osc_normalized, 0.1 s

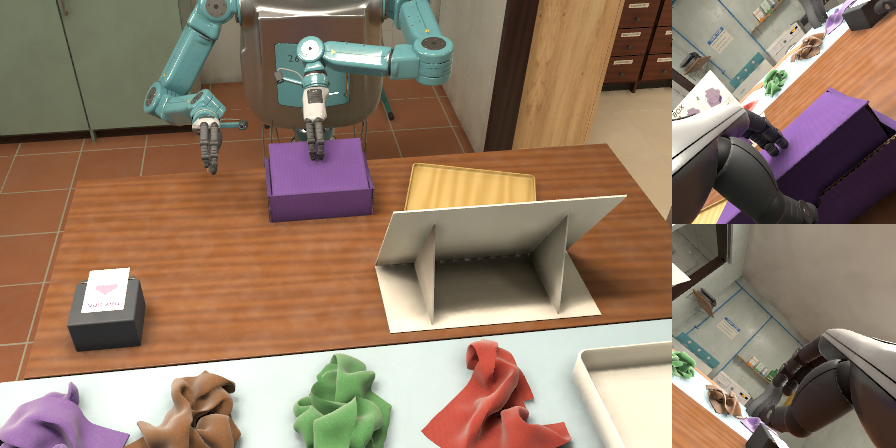R 597 -231 993, 85 5 -53, 53 3 85, 24, tips 15 27 124, 21 66 125, 4 66 125. L 475 -9 947, 21 1 -98, -97 -6 -22, 69, tips 15 -6 124, 21 -89 125, 4 -91 125. Base. Camera 1879 -30 1866, -77 4 -63, 5 100 0

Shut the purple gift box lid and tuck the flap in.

[0.000, 0.000, 0.000, 0.000, 0.000, 0.000, 0.50, 0.000, 0.000, 0.000, 0.000, 0.000, 0.000, 0.000, 0.000, 0.000, -0.020, -0.003, -0.032, -0.006, 0.018, -0.001, -0.38, 0.000, 0.000, 0.000, 0.000, 0.003, 0.006, 0.006, 0.008, 0.001, 0.000, 0.000, 0.000]
